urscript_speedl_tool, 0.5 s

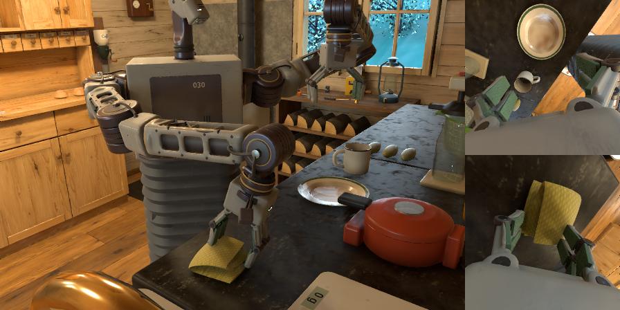R -6 443 698, -28 95 15, -84 -32 44, 73. L 269 230 1059, 0 100 0, -99 0 -12, 112. Camera 1383, -1 34 94, 100 3 0

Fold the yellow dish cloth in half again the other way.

speedl(in_tool([-0.001, -0.002, 0.013, 0.12, 0.00, 0.00]), a=5) # right
rq_move(88) # right
speedl(in_tool([0.000, 0.000, 0.000, 0.00, 0.00, 0.00]), a=5) # left
rq_move(0) # left
